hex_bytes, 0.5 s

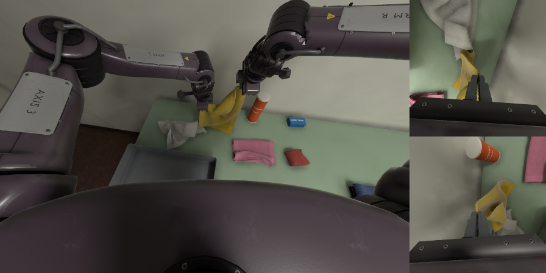R 151 387 433, 0 85 53, 0 53 -85, 3. L -10 536 458, 0 94 34, 0 -34 94, 3. Base. Head 0 62. Camera 782, 0 89 47, 100 0 0

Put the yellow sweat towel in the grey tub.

800800800800800800FFC8007FB7F6800800800B3E800800800800800
